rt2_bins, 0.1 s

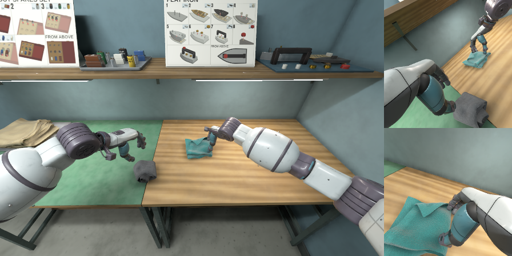R 851 -106 808, 4 26 -97, 99 -14 0, 74, tips 22 10 153, 30 107 154, 6 102 155. L 678 250 926, 19 -8 -98, -90 37 -21, 50, tips 21 -23 153, 29 -93 155, 6 -93 155. Base. Head 0 37. Camera 223 0 1403, 80 0 -60, 0 -100 0

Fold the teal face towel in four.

0 128 128 128 128 128 128 44 128 124 128 128 132 128 128 131 128 128 128 128 128 128 128 149 128 128 128 128 128 128 128 128 128 128 128 128 128 128
